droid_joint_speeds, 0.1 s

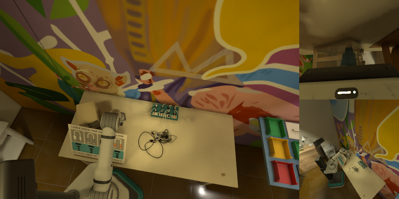R joints -32 57 102 70 54 -154, 404 420 788, -45 62 -64, -81 -58 0, 0. Torso joints 511. Base. Camera 173 -166 2194, 41 26 -87, 62 -78 6

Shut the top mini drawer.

[-0.16, -0.06, 0.21, 0.25, -0.10, -0.16, 1.00, 0.000, 0.000, 0.000, 0.00]
